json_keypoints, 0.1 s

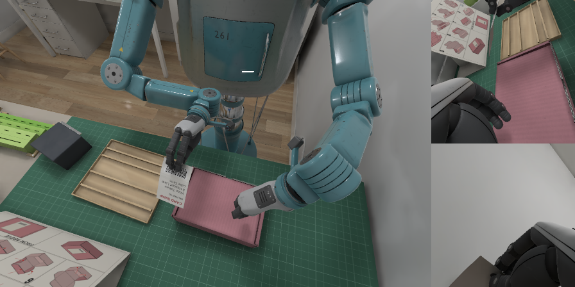R 510 -89 205, 89 -17 -43, 41 -17 90, 0, tips 15 41 123, 21 51 125, 4 52 125. L 558 108 139, -6 15 -99, -39 91 16, 37, tips 16 -21 124, 21 -73 125, 4 -73 125. Base. Camera 688 27 630, -51 -7 -86, -16 99 1
{"right": {"points": [404.0, -69.0, 256.6, 506.2, -87.5, 195.8, 514.3, -90.9, 213.7], "thumb": [15.1, 40.5, 123.4], "index": [20.8, 50.7, 124.8], "middle": [4.1, 52.4, 124.7]}, "left": {"points": [565.3, 90.1, 257.9, 547.0, 133.6, 144.0, 569.0, 82.2, 134.9], "thumb": [15.5, -21.0, 124.3], "index": [21.3, -72.6, 125.5], "middle": [4.3, -72.5, 125.1]}, "base": [0.0, 0.0, 0.000]}

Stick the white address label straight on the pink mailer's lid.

{"right": {"points": [398.9, -15.5, 250.5, 503.6, -32.4, 193.5, 511.1, -35.6, 211.8], "thumb": [16.4, 49.2, 120.6], "index": [20.1, 42.5, 121.3], "middle": [4.6, 48.2, 122.9]}, "left": {"points": [565.5, 90.2, 257.9, 547.1, 133.6, 144.0, 569.3, 82.1, 134.9], "thumb": [15.5, -20.9, 124.3], "index": [21.3, -73.1, 125.6], "middle": [4.3, -72.8, 125.5]}, "base": [-0.1, 0.0, 0.000]}
